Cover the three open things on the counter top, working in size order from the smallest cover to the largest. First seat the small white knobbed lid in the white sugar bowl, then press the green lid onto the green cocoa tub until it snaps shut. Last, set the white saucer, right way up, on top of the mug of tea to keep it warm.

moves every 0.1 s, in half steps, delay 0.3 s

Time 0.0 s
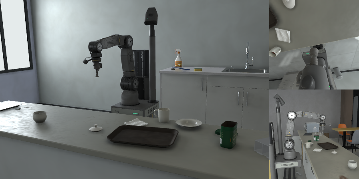C511 R435554670500600500410500544040e481498745

hold
R501506494
R501516485
R501534473497506496500
R502552461493514495500
R501566449491518494500
R504574440488520492500
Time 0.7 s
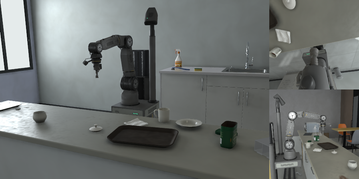C511 R436557668500600500411500545040e480498743

R501578438486522491500
R501578438486524491500
R501578438486524491500
R503578438486524491500
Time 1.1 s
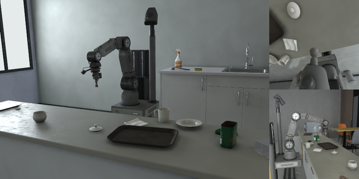C511 R436572656505600492418509556040e476500735

R503576438486524493500
R503576438486522493500
R502574440486522493500
R501570445486520493500
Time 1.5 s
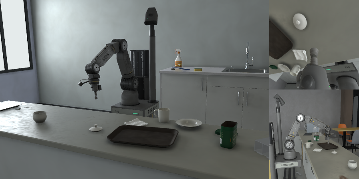C511 R437589643510598481431521569040e471505724

R502560453491516494500
R502548461493510495500
R502534471
R500522482
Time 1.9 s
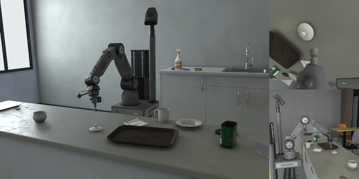C511 R437605630512595470444531577040e465512712

R502510491
R502504498
hold
hold
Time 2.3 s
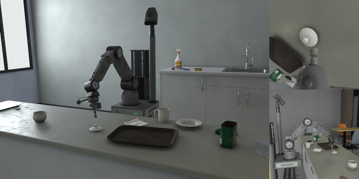C511 R437612624512594468446533578040e463517706

hold
R499510494500500500460
R496522489
R495536485
R496542482
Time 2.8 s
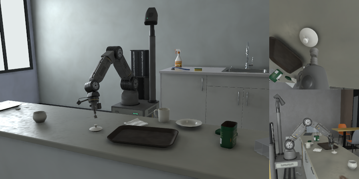C511 R437612624512594468446533577040e463517706

R499538484
R501528487
R503520493
R501514496
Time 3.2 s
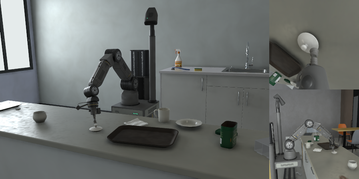C511 R437620620512594468446533578000e460522701

R500506498
hold
hold
R500484500
